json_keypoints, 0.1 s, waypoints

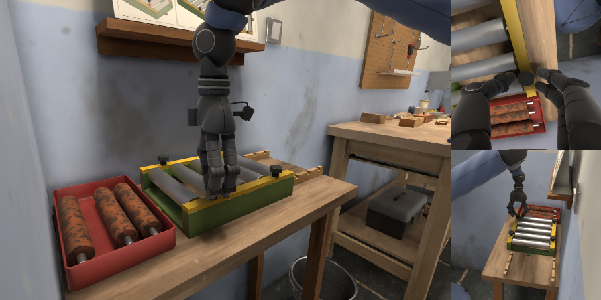R 648 110 100, 0 0 -100, -81 59 0, 39, tips 0 -32 177, 15 30 178, -15 29 178. Base. Camera 391 475 298, 51 -82 -27, -84 -54 2
{"arm": {"points": [647.3, 109.7, 219.8, 671.4, 92.4, 99.9, 624.0, 127.0, 99.7], "thumb": [0.0, -31.5, 177.0], "index": [15.2, 29.7, 178.3], "middle": [-15.2, 29.4, 177.8]}, "base": [0.0, 0.0, 0.000]}

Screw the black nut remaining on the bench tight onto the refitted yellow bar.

{"arm": {"points": [648.3, 109.8, 220.5, 678.0, 109.7, 100.7, 620.0, 110.2, 100.4], "index": [15.2, 29.1, 178.5], "middle": [-15.2, 28.8, 177.8]}}
